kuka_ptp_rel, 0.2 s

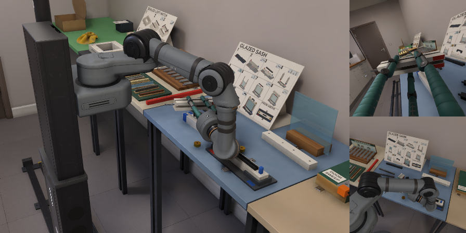R joints 14 48 94 82 -4 125 -65, 427 -49 157, 20 97 11, 89 -23 41, 51. Torso joints 879. Base. Camera -295 -1159 769, 44 77 -45, 87 -49 1

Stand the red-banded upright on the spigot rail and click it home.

PTP_REL {A1 4.38, A2 1.15, A3 4.18, A4 0.39, A5 1.13, A6 4.96, A7 4.97}
GRIP(42.3)
